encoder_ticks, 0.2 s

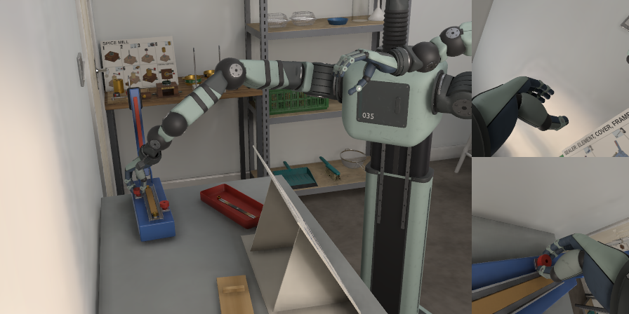R joints 110 37 13 55 56 -13 22, 510 -600 82, 0 0 -100, -4 -100 0, 19, tips 12 23 104, 20 55 105, 5 54 105, -8 36 47. L joints 154 45 63 137 23 30 -32, 434 2 452, 59 -50 -64, -49 41 -77, 49, tips 12 -8 104, 17 -70 105, 4 -70 105, -11 -71 102. Torso joints 740. Base. Camera 1567 433 755, -78 -50 -37, -53 85 -4
3301,2469,2197,2671,2689,1898,2300,19,12,23,104,20,55,105,5,54,105,-8,36,47,3805,2560,2769,3611,2311,2391,1683,49,12,-8,104,17,-70,105,4,-70,105,-11,-71,102,740,0,0,2048

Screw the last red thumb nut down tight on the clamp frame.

3303,2470,2195,2672,2688,1902,2298,3,13,33,102,20,50,104,5,51,104,-8,36,47,3805,2560,2768,3611,2311,2391,1682,49,13,-8,104,17,-70,105,4,-70,105,-11,-71,102,740,0,0,2048
